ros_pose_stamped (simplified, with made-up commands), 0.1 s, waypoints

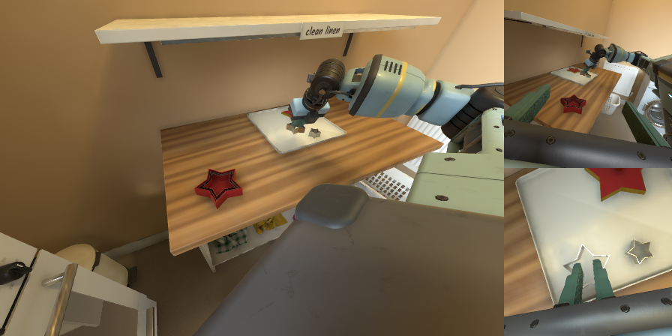R 461 -573 72, 41 -25 -88, -54 -84 -1, 17. L 425 81 245, 4 -100 -7, -100 -4 -7, 110. Camera 191 -59 393, 50 -51 -70, -72 -70 0
right_pose: {position: {x: 0.4609, y: -0.5727, z: 0.0722}, orientation: {x: 0.930, y: -0.273, z: 0.237, w: 0.063}}
right_gripper: {position: 0.0170}
left_pose: {position: {x: 0.4252, y: 0.0812, z: 0.2447}, orientation: {x: 0.510, y: -0.524, z: 0.508, w: 0.455}}
left_gripper: {position: 0.1100}

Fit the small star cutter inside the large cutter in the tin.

right_pose: {position: {x: 0.4677, y: -0.5215, z: 0.0722}, orientation: {x: 0.938, y: -0.245, z: 0.239, w: 0.056}}
right_gripper: {position: 0.0200}
left_pose: {position: {x: 0.4253, y: 0.0812, z: 0.2447}, orientation: {x: 0.510, y: -0.524, z: 0.508, w: 0.455}}
